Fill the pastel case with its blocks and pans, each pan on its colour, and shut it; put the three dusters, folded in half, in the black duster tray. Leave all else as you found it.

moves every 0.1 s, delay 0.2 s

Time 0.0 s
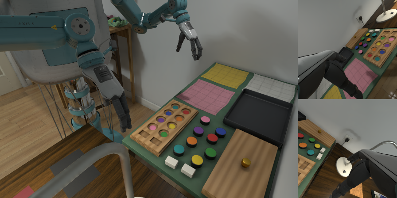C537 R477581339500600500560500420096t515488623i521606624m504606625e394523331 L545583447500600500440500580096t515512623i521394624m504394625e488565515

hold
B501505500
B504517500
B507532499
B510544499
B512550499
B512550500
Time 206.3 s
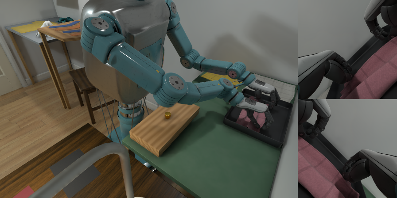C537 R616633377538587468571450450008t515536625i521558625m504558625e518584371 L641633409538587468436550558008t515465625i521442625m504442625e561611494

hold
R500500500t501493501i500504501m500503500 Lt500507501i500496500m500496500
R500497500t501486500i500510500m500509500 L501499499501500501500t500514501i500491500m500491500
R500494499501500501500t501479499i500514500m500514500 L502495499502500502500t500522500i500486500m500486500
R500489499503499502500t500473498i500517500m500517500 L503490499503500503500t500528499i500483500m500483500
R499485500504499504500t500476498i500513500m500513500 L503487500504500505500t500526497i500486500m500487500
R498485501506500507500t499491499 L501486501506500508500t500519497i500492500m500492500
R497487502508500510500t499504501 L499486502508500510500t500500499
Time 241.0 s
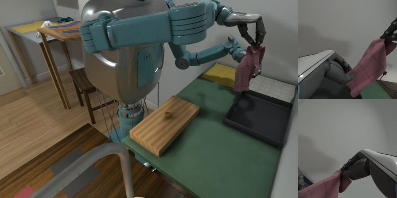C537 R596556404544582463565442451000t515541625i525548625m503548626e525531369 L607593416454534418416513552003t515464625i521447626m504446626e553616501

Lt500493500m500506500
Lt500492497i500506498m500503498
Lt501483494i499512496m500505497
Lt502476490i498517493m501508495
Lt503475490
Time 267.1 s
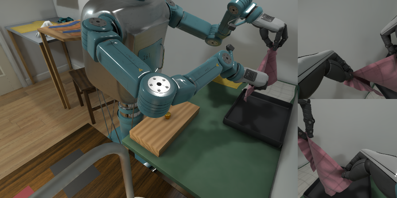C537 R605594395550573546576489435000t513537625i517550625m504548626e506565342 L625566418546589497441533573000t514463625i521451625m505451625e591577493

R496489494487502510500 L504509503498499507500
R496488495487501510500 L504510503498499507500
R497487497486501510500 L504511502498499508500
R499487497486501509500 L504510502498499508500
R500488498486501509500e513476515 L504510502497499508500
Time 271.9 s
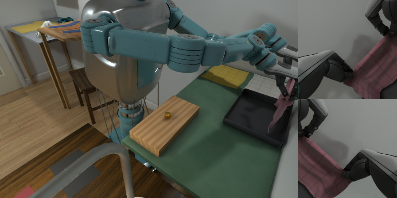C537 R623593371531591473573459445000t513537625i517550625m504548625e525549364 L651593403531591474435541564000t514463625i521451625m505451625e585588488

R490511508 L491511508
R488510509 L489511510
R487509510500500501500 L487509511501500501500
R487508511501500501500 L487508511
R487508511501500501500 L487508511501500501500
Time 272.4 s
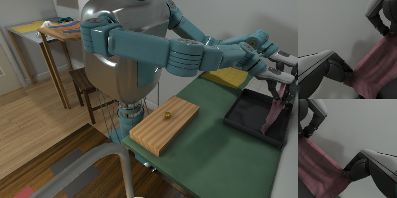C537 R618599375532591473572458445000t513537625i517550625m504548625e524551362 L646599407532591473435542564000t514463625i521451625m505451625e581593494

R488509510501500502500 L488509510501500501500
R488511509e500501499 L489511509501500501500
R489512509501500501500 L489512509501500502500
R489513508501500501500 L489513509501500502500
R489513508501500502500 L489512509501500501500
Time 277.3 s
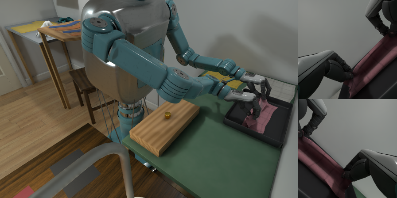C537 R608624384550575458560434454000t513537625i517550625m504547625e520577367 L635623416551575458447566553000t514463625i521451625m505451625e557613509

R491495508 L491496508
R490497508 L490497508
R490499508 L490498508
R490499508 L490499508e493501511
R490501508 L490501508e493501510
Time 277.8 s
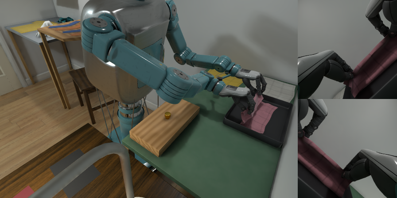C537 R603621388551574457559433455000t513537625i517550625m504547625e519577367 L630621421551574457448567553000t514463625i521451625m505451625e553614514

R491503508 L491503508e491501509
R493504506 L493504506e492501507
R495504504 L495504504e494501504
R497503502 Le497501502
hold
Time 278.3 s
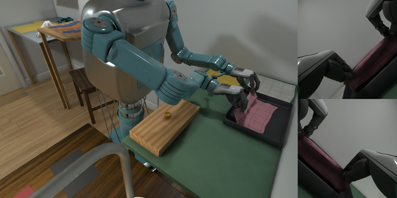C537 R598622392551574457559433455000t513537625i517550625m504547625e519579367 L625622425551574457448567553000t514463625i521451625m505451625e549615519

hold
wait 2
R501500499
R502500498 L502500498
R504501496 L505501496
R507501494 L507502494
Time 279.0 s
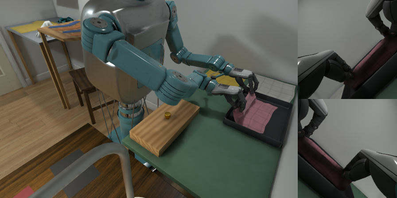C537 R598622392551574457559433455000t513537625i517550625m504547625e519579367 L625622425551574457448567553000t514463625i521451625m505451625e549615518

R508502493 L508503493
R509503492e502497501 L509503492
R509504492 L509504492
R510505492 L509505493
R509506493501500500500 L509507493
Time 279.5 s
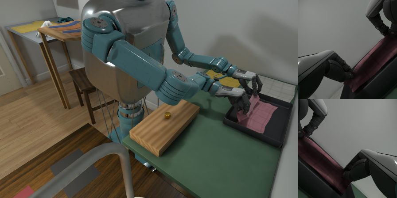C537 R602623389551574457559433455000t513537625i517550625m504547625e519578367 L629623421551574457448567553000t514463625i521451625m505451625e552614514

R508507494 L508508493
R506509495501500501500e497509503 L507509495501500501500
R505511496e495512503 L505510496
R503510497501500501500e496511503 L503510497501500501500
R502509499501500501500e496509503 L502509498501500501500
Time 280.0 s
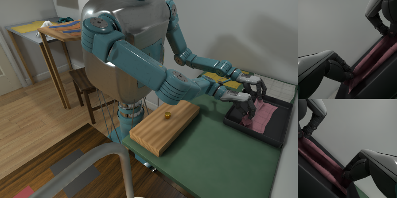C537 R606628385550576458560435454000t513537625i517550625m504547625e518581369 L633628418551575458447566554000t514463625i521451625m505451625e555614510

R501506500e496508502 L501506500
R500505500e497506501 L500504500
Re498503500 L500503500
L500501500500500501500
hold
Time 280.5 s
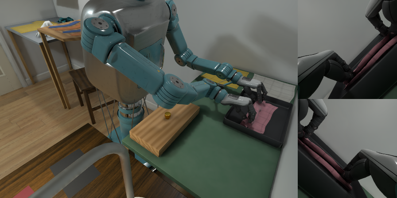C537 R607631385549576458561436453000t513537625i517550625m504547625e517585370 L634631417550576458446565554000t514463625i521451625m505451625e555615509

hold
hold
R500500500501500502500 L501500500501500501500
R501500500503500503500 L501500500503500502500
R502499499504500505500 L502500499505500505500
R502499498506500507500 L502499498506500508500
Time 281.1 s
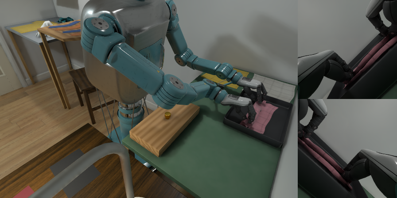C537 R607631385548578459562437453000t513537625i517550625m504547625e517585370 L634631417548577459445563555000t514463625i521451625m505451625e556614509

R502499498508500510500 L503499498508500510500
R503499498509500512500 L503499498509500511500
R503499497510500512500 L503500498510500512500
R503500497510500512500 L503500498510500512500
R502500498510500512500 L503500498510500512500
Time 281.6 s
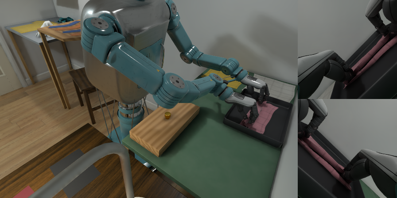C537 R608631384534589470570455445000t513537625i517550625m504548625e518581367 L635632417535589471436546562000t514463625i521451625m505451625e567607507

R502500499510500512500 L503500498510500513500
R503500498510500512500e506489500 L502500498510500513500
R503500498510500512500 L502500498510500512500
R502500498509500511500 L502500498509500510500t504476491
R501501499508499509500 L502500498507500509500
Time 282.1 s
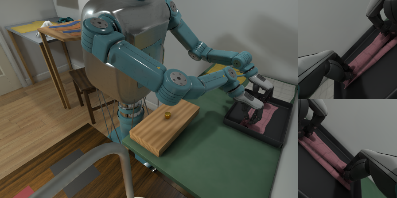C537 R608632384513598488577482439000t513537625i517550625m504548625e520577367 L635632416514598489429518568000t514463625i521451625m505451625e576600499

R501500499505500506500 L501500498505500506500
R501500499503500504500 L501500499503500504500
hold
hold
hold
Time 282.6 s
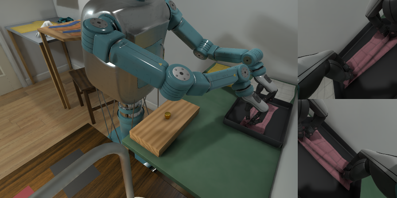C537 R608632384501600499579499439000t513537625i517550625m504548625e522575369 L636632416502600499428502569000t514463625i521451625m505451625e579596494

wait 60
L500501500
R500501500
L500502500
R500502500 L500502500
L500502500
R500502500
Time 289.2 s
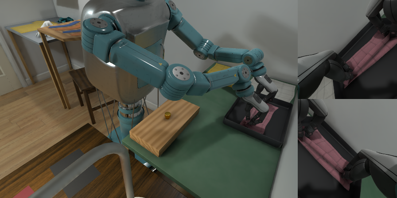C537 R608633384501600499579499439000t513537625i517550625m504548625e522575369 L636633416502600499428502569000t514463625i521451625m505451625e579597494

L500501500
L500501500
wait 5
R500501500
Rt504522492i503487495m500494497 Lt504478492i498513494m499505497
Rt503509496i503497498m500505499 Lt503491496i500500499m499495499
Rt501493499i502514501m500514501 Lt502507499i500485501m499483501
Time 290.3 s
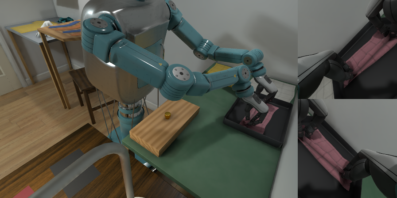C537 R608633384501600499579499439000t513537625i517550625m504548625e522575369 L636633416502600499428502569000t514463625i521451625m505451625e579597494

Rt500486499i499520501m500518500 Lt501515499i500479500m500484500
Rt501484500i500522500m500516500 Lt501518500i499479499m500483500
Rt500490500i500513499m500511500 Lt500511501i499489500m500491500
Ri500504499m500506500 Lt500504500
hold
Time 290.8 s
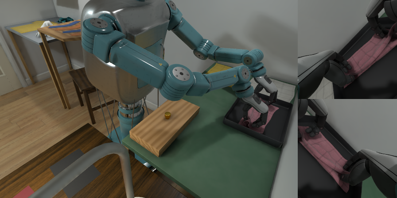C537 R608633384501600499579499439028t515524624i521569626m504566625e522575369 L636633416502600499428502569029t515476624i522431625m504432625e579597494

Lt500499500i500501500
L500501500
hold
L500502500
R500501500
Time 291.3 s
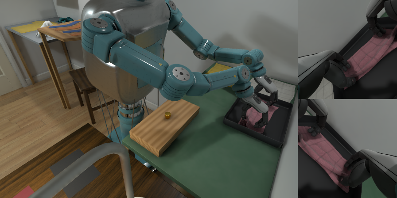C537 R608633384501600499579499439033t515523624i521571625m504570625e522575369 L636633416502600499428502569032t515477624i521430625m504429625e579597494

R500502500 L500501500
R500502500 L500501500
L500502500
R500501500
R500502500t500501500 L500502500
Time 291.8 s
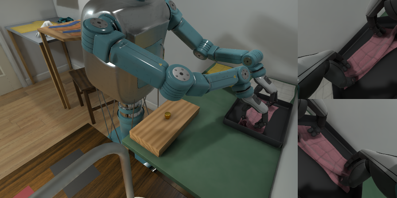C537 R608634384501600499579499439033t515523624i521571625m504570625e521576369 L636634416502600499428502569032t515477624i521430625m504429625e579597494

hold
R500502500
hold
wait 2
R499499499t500499501 L499499499
R498496498 L498497498
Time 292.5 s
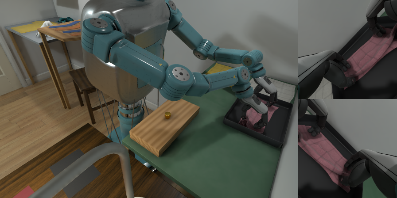C537 R608634384501600499579499439032t515524624i521571625m504570625e521576369 L636634416502600499428502569032t515477624i521430625m504429625e579597494

R499495499 L498496498
R500495502 L499495500
R501496504 L501496501
R502497505t500500499 L501497501
hold
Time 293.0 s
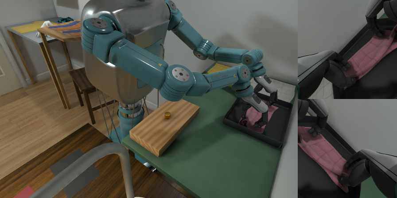C537 R608632384501600499579499439033t515523625i521571625m504570625e521575368 L635632416502600499428502569032t515477624i521430625m504429625e579597494

hold
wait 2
R499499502t500504500i500495500m500495500 L500499502t500495500i500505500m500505500
R499499505 L499499503
R499499506i500495500m500495500 L499499503t500495500i500505500m500505500
R499500505t500503500i500495500m500495500 L499499503t500495500i500506500m500505500
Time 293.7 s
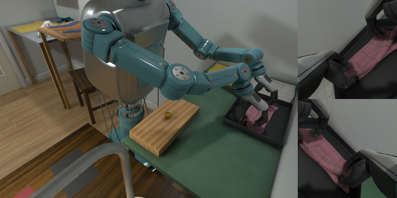C537 R608632385501600499579499439029t515525624i521568625m504568625e522575369 L635632416502600499428502569028t515474624i521432626m504432625e579597495

R499500504t500503500 L499500503t500498500i500502500m500502500
R499500503t500503500 L498500503t500495499i500504499m500502499
R499500502t500504500 L498500502t500498500i500501500m500502500
R499501501t500502500i500498500m500499500 L498501501t500495499i500504499m500502500
Rt501507498i500494498m500496499 L499502501t501489497i500508498m501504499
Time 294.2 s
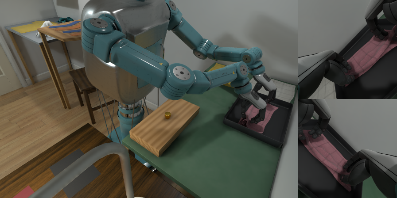C537 R607631388501600499579499439018t515529624i521562625m504562625e522575370 L634631418502600499428502569016t515468624i521438625m504437625e579597496

R500502500t500501500i500499500m500499500 Lt500501500i500500501m500501500
R500502500i500501500m500501500 L500502500i500497501
R500503500 L500503500t499506502
hold
hold
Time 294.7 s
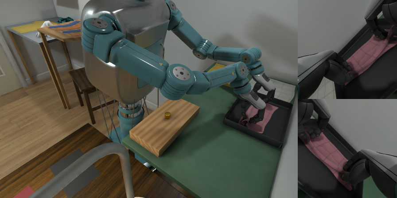C537 R607632388501600499579499439014t516532624i521561625m504561625e522576370 L634632418502600499428502569012t515466624i521440625m504439625e578598496

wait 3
R500501500 L500501500
R499502501 L500503500
R499504501 L500504500
R500504500 L500504500
R500504500 L500504500
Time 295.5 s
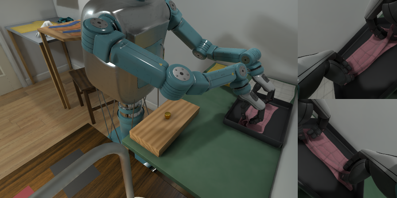C537 R607633388501600499579499439015t515532624i521561625m504562625e522576370 L634633418502600499428502569014t515468625i521439625m504439625e578598496

L500503500
R500502500 L500503500
Lm500499501
Ri501501500 L500502500
Lm501498501
Ri501501501
Rt499500501
Lm500498501
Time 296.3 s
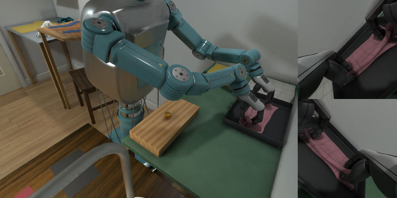C537 R607634388501600499579499439015t515532624i522562625m504562625e522577371 L634634418502600498428503569014t515468625i521439625m505439625e578598496

hold
Rt500499500 Lm500497501
Ri499500500 Li500499501
hold
R500502499t500494500i499505500m500505500 L500502500t500505500i500493501m499492501
R501501498t500487500i500512499m500510500 L501502499t500511500i500485500m499485500
R502501498t500479499i500520499m500515500 L502502498t500514500i500480499m499480500
R502501498t500479499i500519499 L503501498i500482498m500482499
R502501498t500483499i500508500 L503501498i500487498m500488499
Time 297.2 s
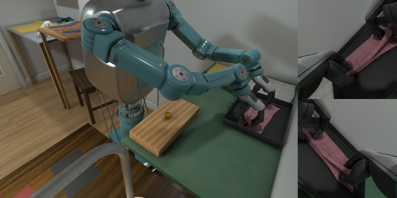C537 R608634388501600499579499439034t515523624i521572625m504571625e522577371 L634634417502600498428503569035t515477625i521427626m504426625e578598496

R502501498i500499500m500503500 L503501498i500498500
R502501498t500497500i500499500m500501500 L503501498i500505501m500499500
R502501498t500512500i500495500m500497500 L503501498i500508502m500503501
R502501498t501522499i500491500m500494499 L503502498i500506501m500508501
R503501498t501524497i500489499m500494499 L503502498m500508501
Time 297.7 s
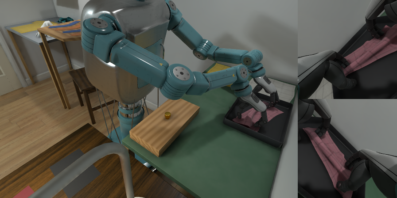C537 R609634387501600499579499439052t516511623i521579625m504576625e522576372 L636634416502600499428502569050t515483625i521421625m504416624e579597494

Rt501517497i500491499m500494499 L502502499m500507500
Rt500507499m500495500 Li500501499m500505500
Rt499499501i500499500 L500502500t500499499
R500501500t499496502m500497501
Rt499495502i500501501 Lt501498499
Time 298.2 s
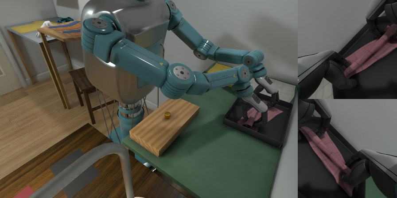C537 R609634386501600499579499439019t516533622i521568624m504567624e522576372 L637634416502600498428502569043t515483624i521425625m504425625e579597493

Lt500499500
Lt500500501i500499501
Rt500498501 Lm501500501
Rt500498501 Lm501499500
Rt500498501m500499501 Lt500501500m501499500
Rt500496501i500502501m500501501
R501502499t500491501i500507501m500507501 Lm500499501
R502502499t500485500i500511500m500514500 Li500499500m499498501
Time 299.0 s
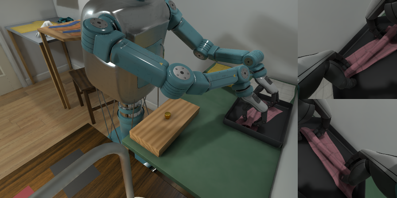C537 R609634386501600499579498439024t516529624i521569625m504565625e522576372 L637634416502600498428502569042t515482624i521425626m505425625e579597493

R502502499t500484500i500512500m500516500
R501502498t500486500i500510500m500513500
R501502498t499489500i501507500m500510500
R502502498t499492500i501505500m500507500 Lm500498500
R502502498
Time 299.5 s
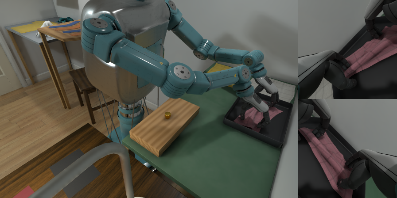C537 R610634385501600499579499439056t516511624i521583625m504582625e523576372 L637634416502600498428503569043t515482624i521424626m504425625e579597493

R502502498
Rt500501500
R501502498t500512500i499494500m500497500
Rt501520498i499488499m500494499 Li500499499
Rt501522497i499486499m500493499
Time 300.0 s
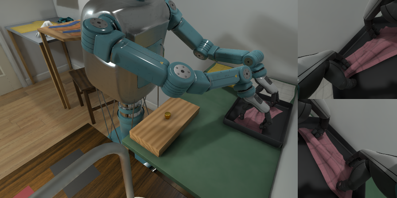C537 R611634385501600499579499439060t515510624i521584625m504585625e523576373 L637634416502600498428503569043t515482624i521424626m504424625e579597493

R500501499i500489499m500493500
Rt500506499m500494500
Rt500499501i500498500m500495500 Li500501501
Lm500499501
R501501500t499497502m500498501
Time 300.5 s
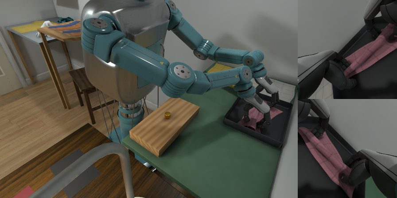C537 R611634385501600499579499439028t516530622i521570624m504575624e523576373 L637634416502600499428502569044t515482624i521424625m504424625e579597493

Rt499497501
R500501500i500501501m500499501
Rm500498500
Rm500499500
hold
Rt500499501
